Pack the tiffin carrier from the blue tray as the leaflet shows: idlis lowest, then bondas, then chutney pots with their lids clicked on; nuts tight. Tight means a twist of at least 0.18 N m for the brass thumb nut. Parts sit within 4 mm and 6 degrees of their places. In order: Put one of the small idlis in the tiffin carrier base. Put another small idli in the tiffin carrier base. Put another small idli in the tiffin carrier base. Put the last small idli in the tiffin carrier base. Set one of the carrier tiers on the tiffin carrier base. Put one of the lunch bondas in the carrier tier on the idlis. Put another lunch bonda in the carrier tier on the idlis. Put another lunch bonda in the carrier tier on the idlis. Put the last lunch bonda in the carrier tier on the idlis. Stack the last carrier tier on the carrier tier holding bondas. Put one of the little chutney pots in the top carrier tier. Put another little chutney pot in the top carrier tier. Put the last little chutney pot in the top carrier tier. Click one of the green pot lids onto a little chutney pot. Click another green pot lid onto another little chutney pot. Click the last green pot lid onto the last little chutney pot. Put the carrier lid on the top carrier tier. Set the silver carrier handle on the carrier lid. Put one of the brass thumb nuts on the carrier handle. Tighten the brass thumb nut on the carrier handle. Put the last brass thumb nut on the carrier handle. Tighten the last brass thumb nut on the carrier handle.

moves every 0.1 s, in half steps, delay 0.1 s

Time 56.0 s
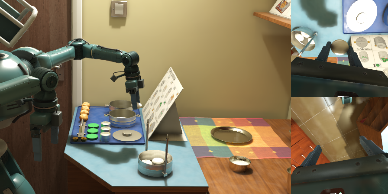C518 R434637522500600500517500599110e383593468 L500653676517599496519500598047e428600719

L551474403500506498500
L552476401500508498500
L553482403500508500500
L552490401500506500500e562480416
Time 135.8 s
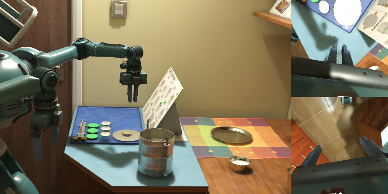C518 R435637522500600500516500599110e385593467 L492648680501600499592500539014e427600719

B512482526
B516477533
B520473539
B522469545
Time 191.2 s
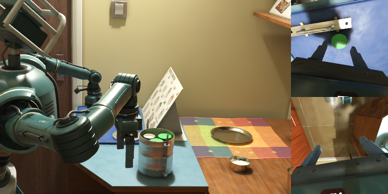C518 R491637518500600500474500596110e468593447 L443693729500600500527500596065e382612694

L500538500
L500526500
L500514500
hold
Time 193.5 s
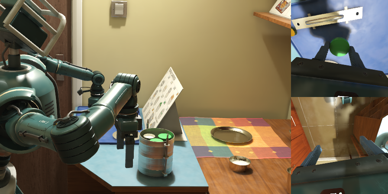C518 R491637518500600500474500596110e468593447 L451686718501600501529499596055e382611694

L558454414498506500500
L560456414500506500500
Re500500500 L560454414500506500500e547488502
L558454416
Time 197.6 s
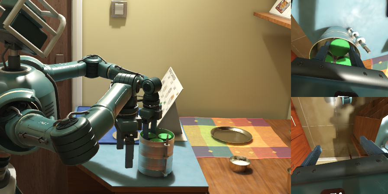C518 R491637518500600500474500596110e468593447 L512669632501600500547499588055e447608671

L500500500
hold
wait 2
L500502500500500500510
L500500500500500500507
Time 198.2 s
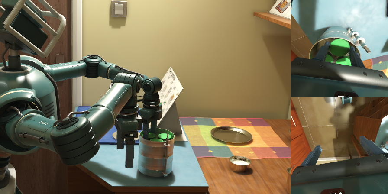C518 R491637518500600500474500596110e468593447 L512669632501600500547500588055e447608671

hold
hold
L500500500
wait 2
L500482500
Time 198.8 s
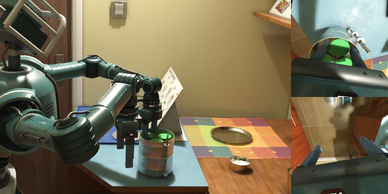C518 R491637518500600500474500596110e468593447 L512669632501600500547500588062e447608671

L500460500
L500430502
L497414510500498502500
L487426540500494502500
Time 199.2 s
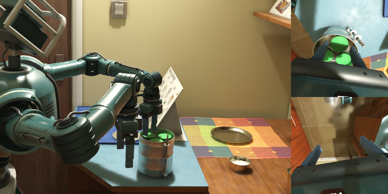C518 R491637518500600500474500596110e468593447 L512658633501600500547500589062e447603671

L476454571500490500500e458478537
L471482592500488500500e445490547
L470502598500488500500e447504545
L469522596500488500500e445514543
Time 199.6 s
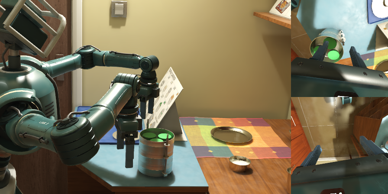C518 R491637518500600500474500596110e468593447 L506650648501600500540500592062e436601680

L469536594500488500500e450514536
L471546590500486502500
L472548588500486500500
L472552588500486500500
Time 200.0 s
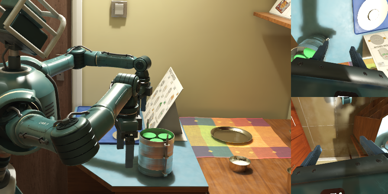C518 R491637518500600500474500596110e468593447 L500658668500600500531500595062e425605687

L473552590500486500500
L472552588500488500500
L472552588502488500500
L472550586502488500500
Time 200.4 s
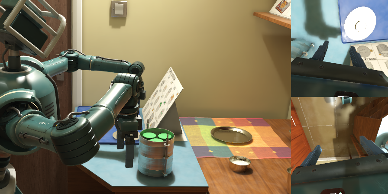C518 R491637518500600500474500596110e468593447 L493669687500600499522500598062e418610690

L474548582500488500500e479508509
L478546567500490500500e486508504
L486542548500492500500
L489534529
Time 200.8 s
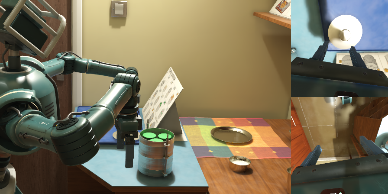C518 R491637518500600500473500596110e468593447 L488679702500600500514500599062e415613691

L496524517502498500500
L499512506
hold
hold
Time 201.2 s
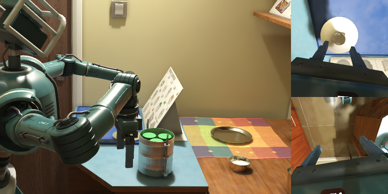C518 R491637518500600500474500596110e468593447 L487684705500600500512500599062e415614691

L500500500
L500504500500500500496
L500524500
L500546500
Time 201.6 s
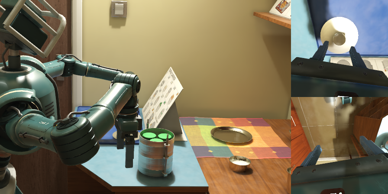C518 R491637518500600500474500596110e468593447 L487685705500600500512500599058e415614691

L500558500
L500556500
L500544500
L500530500
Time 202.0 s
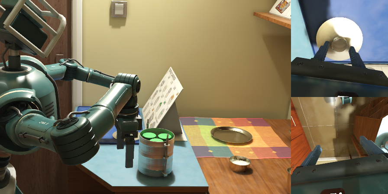C518 R491637518500600500474500596110e468593447 L487697706500600500512500599058e417619690

L500514500
hold
hold
L500500500500500500460
L500500500500500500460
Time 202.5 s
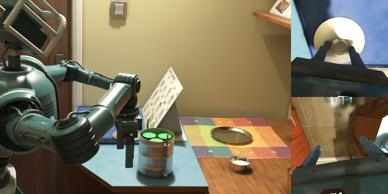C518 R491637518500600500474500596110e468593447 L487699706500600500512500599057e417620690

L500500500500500500460
L500500500500500500460
L500500500500500500490
L500500500500500500490
L500500500500500500490
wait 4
L502476496
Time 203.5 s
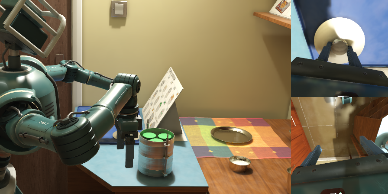C518 R491637518500600500474500596110e468593447 L487699706500600500512500599045e417620690

L505450489
L513426470500498500500e493468505
L518416451e498464502
L525414439500498500500e508466499
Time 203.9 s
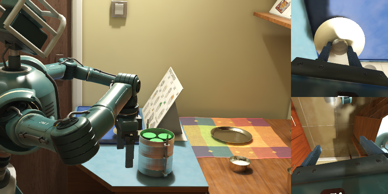C518 R491637518500600500474500596110e468593447 L489687701500600500511500599045e416614691

L528418432
L528418428498498500500
L528418428
L528420430500498500500
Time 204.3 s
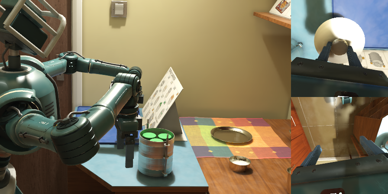C518 R491637518500600500474500596110e468593447 L494669687500600500510500600045e420608689

L530420428500498500500
L529422426500498500500e542462477
L531426424500498500500
L534446413
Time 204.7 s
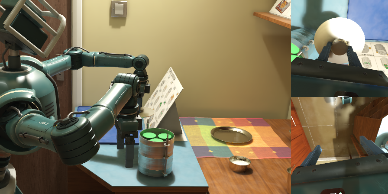C518 R491637518500600500474500596110e468593447 L501653671501600500509500600045e428601685

L537472405498498502500
L540488400
L542494398500496500500
L540496398e556490447
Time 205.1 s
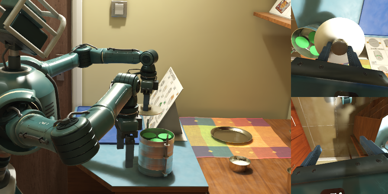C518 R491637518500600500474500596110e468593447 L509647651499600500507500600045e441599676

L538500401e554490443
L534504415e544496448
L526510432500498500500e533504458
L517514456e523508471
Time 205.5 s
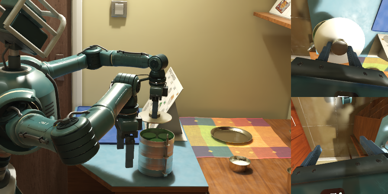C518 R491637518500600500474500596110e468593447 L517647632499600500506500600045e452598664

L509516475e512508484
L503512492e503504496
hold
L500498500
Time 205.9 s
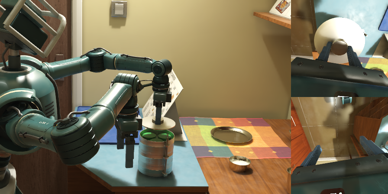C518 R491637518500600500474500596110e468593447 L519650627499600500505500600045e454600662

hold
hold
hold
L500524500
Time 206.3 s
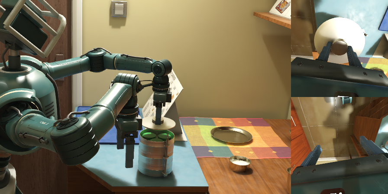C518 R491637518500600500474500596110e468593447 L519650627500600500505500600045e454599662

L500546500500500498500
L500552502
L500542502
L500532500
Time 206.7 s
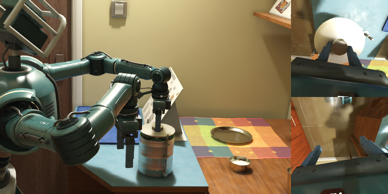C518 R491637518500600500474500596110e468593447 L519659627500600500505500600045e453604663

L500522500
L500512500
hold
hold
L500500500
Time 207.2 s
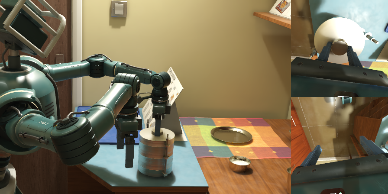C518 R491637518500600500474500596110e468593447 L520662627500600500505500600045e454606663

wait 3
L500500500500500500510
L500500500500500500509
hold
hold
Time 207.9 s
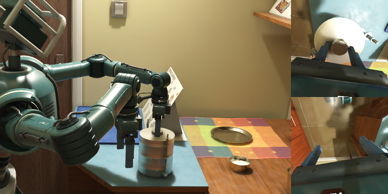C518 R491637518500600500474500596110e468593447 L519662627500600500505500600054e454606663

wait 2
L498478502500500500540
L491454507500500500540
L471440528500498500540
L450446552500496500536
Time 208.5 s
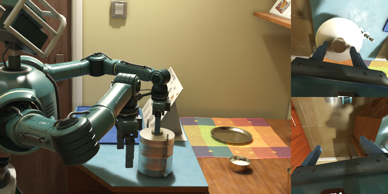C518 R491637518500600500474500596110e468593447 L518656628500600500505500600072e451602666

L432470571
L425498576500498502500e424500572
L423518578500496502500e418508568
L423526580e411508563
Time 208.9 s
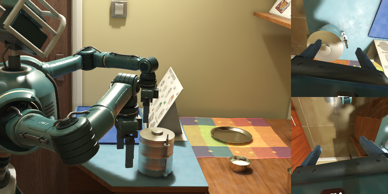C518 R491637518500600500474500596110e468593447 L503651643501600500502500600103e435602681

L421530580500496502500
L423528578
L423528578500496500500
L423528578500496500500
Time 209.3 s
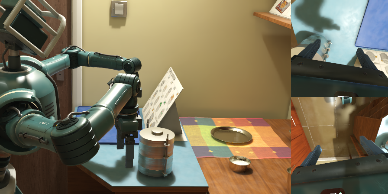C518 R491637518500600500474500596110e468593447 L487657659501600500500500600103e415605691

L423528578500496502500
L423528580500496502500
L423528578
L425526578500496500500
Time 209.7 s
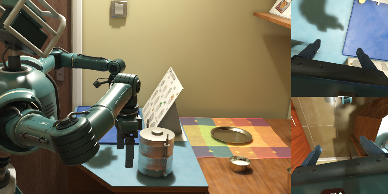C518 R491637518500600500474500596110e468593447 L470663676501600500497500600103e394609695

L425526578
L423528580500496502500
L423528580
L423528578500496500500
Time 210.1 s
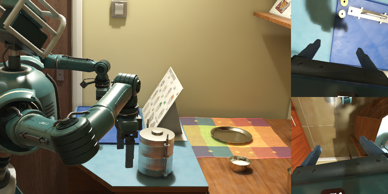C518 R491637518500600500474500596110e468593447 L453669693500600500494500600103e376610693

L425526576500496500500
L427526575500496500500
Re500498500 L439530564e456506485
L452530550502498500500
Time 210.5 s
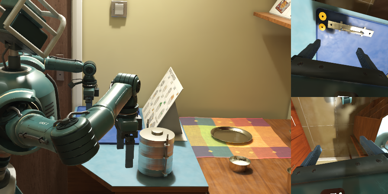C518 R491637518500600500474500596110e468593447 L437675708501600500492500600103e363611690

L470528532
L482524516500498502500
L493512507
hold
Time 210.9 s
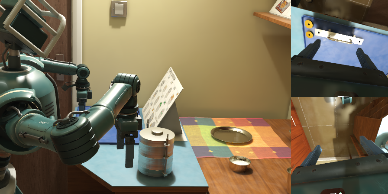C518 R491637518500600500474500596110e468593447 L431681714500600500491500600103e361611689

L500500500
hold
L502504500
L502526500
L500550500
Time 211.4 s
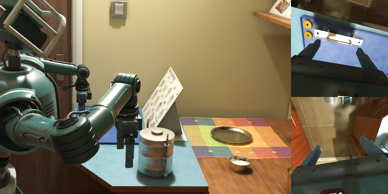C518 R491637518500600500474500596110e468593447 L431681714500600500491500600103e362611689

L498562500
L498560500
L500548500
L500532500
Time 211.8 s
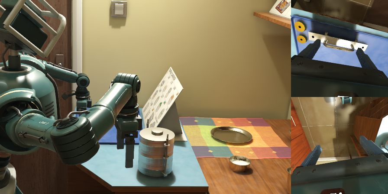C518 R491637518500600500474500596110e468593447 L431694714500600500491500600103e366611691

L500516500
hold
hold
hold
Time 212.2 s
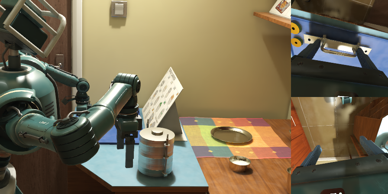C518 R491637518500600500474500596110e468593447 L431697715500600500491500600103e367611691

L500498500500500500460
L500498500500500500460
L500500500500500500460
L500500500500500500460
L500500500500500500490
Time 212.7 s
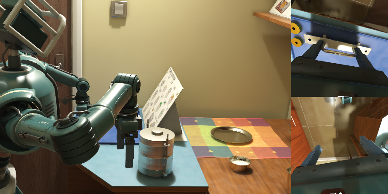C518 R491637518500600500474500596110e468593447 L431697715500600500491500600090e366611691

L500500500500500500490
L500500500500500500490
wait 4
L502478498
L505454493
L523436477500498500500
L541430459500494500500
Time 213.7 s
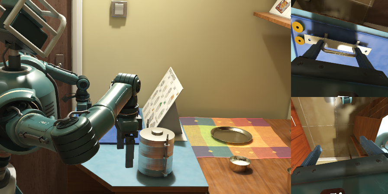C518 R491637518500600500474500596110e468593447 L432691713500600500491500600090e365611690

L558438443500492500500
L567452434500492500500
L572458427500492500500
L572458427500492500500
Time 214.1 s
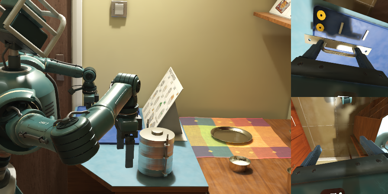C518 R491637518500600500474500596110e468593447 L444679701500600500485500599090e372611693

L572460427498492500500
L570460429498490500500
L570458429500490498500
Re500502500 L570458429500492498500e579484501
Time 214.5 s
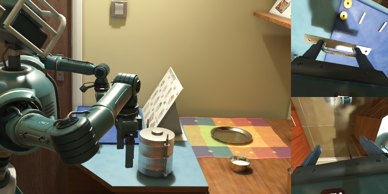C518 R491637518500600500474500596110e468593447 L460670686500600500478500598090e387610695

L570460427500492500500
L570458429500492500500
L572458427500492500500
L572458429498490500500
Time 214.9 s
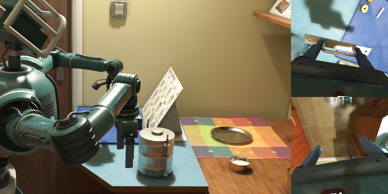C518 R491637518500600500474500596110e468593447 L475661671500600500472500596090e406606693

L570460429500490500500
L570458427500492498500e583476468
L570458427500492498500e584470460
L570458429500492500500
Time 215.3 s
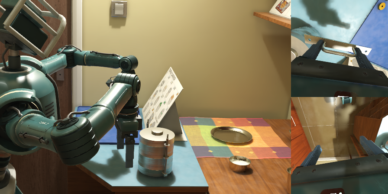C518 R491637518500600500474500596110e468593447 L490652655500600500466500594090e425601687

L570462429500492500500
L570462427500490498500
L570464429500490498500
L566464432500492498500
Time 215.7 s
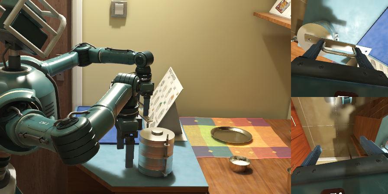C518 R491637518500600500474500596110e468593447 L506644640500600500459500591090e442597674

L557474441500494500500
L549484452500494500500e542486445
L534498466e527490460
L520508481500498498500
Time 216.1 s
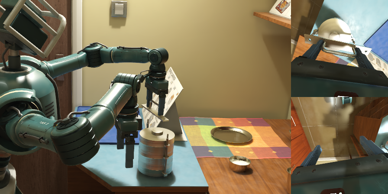C518 R491637518500600500474500596110e468593447 L518639629499600499455500589090e452594662

L507510493
hold
hold
hold
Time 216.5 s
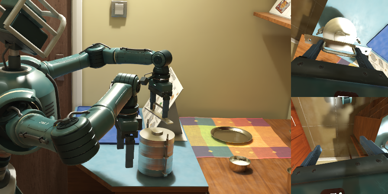C518 R491637518500600500473500596110e468593447 L519641627500600499454501589090e453595662

L500518500
L500534500
L500538500
L500532500
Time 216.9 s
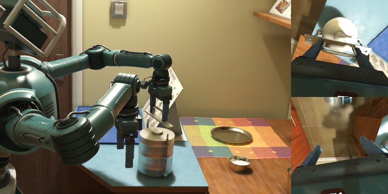C518 R491637518500600500474500596110e468593447 L519646627500600499454501589090e453598662

L500528502
L500526502
L498524500
L500520500
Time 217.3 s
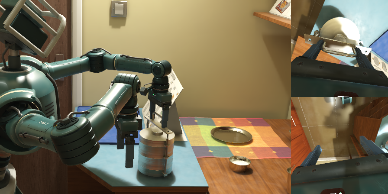C518 R491637518500600500474500596110e468593447 L519652627500600499454501589090e453600663

L500512500
hold
hold
hold
L500508500
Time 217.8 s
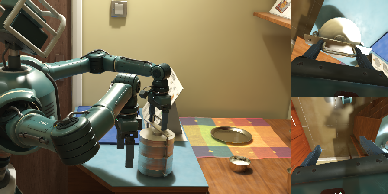C518 R491637518500600500474500596110e468593447 L519654627500600499454501589090e453601663

L500516500
L500516500
L500510500
L500506500
